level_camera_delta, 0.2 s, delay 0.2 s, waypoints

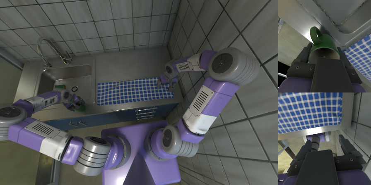R 181 751 385, 0 100 0, 99 0 14, 94. L -461 888 287, 0 100 0, 74 0 67, 80. Camera 974, 0 91 41, 100 0 0

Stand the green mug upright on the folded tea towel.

R500500500501501501499 L528499512500501500490
